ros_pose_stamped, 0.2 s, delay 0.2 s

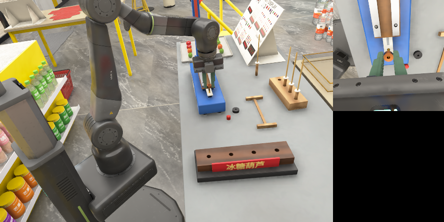R 478 -173 112, 0 0 -100, 72 -69 0, 19. Base. Camera -206 -726 664, 50 63 -60, 70 -70 -15
pose: {position: {x: 0.4775, y: -0.1729, z: 0.1115}, orientation: {x: 0.920, y: 0.392, z: 0.002, w: 0.000}}
gripper: {position: 0.0187}
base: {forward: 0.0000, left: 0.0000, turn_left: 0.000}

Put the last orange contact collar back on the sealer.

pose: {position: {x: 0.4771, y: -0.1729, z: 0.0997}, orientation: {x: 0.920, y: 0.392, z: 0.002, w: 0.001}}
gripper: {position: 0.0000}
